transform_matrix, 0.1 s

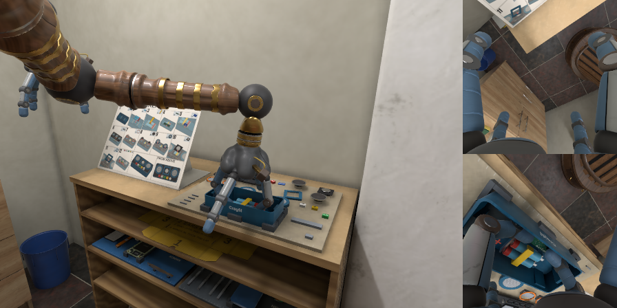R 548 -340 30, -4 12 -99, 19 97 11, 34, tips 0 -26 163, 146 0 157, 0 27 163, -146 0 157. L 610 297 261, 0 0 -100, 0 -100 0, 195, tips 0 110 179, 110 0 179, 0 -110 179, -110 0 179. Camera -52 -509 373, 91 29 -29, 30 -95 1
right matrix: -0.980 0.194 -0.037 0.548 0.189 0.975 0.119 -0.340 0.059 0.109 -0.992 0.030; gripper: 0.034; thumb: 0.000 -0.026 0.163; index: 0.146 0.000 0.157; middle: 0.000 0.027 0.163; ring: -0.146 0.000 0.157
left matrix: 1.000 0.000 -0.002 0.610 0.000 -1.000 0.000 0.297 -0.002 0.000 -1.000 0.261; gripper: 0.195; thumb: 0.000 0.110 0.179; index: 0.110 0.000 0.179; middle: 0.000 -0.110 0.179; ring: -0.110 0.000 0.179

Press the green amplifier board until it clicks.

right matrix: -0.980 0.195 -0.038 0.547 0.189 0.974 0.121 -0.340 0.061 0.111 -0.992 0.017; thumb: 0.000 -0.027 0.163; middle: 0.000 0.027 0.162; ring: -0.145 0.000 0.158
left matrix: 1.000 0.000 -0.001 0.609 0.000 -1.000 0.001 0.297 -0.001 -0.001 -1.000 0.262
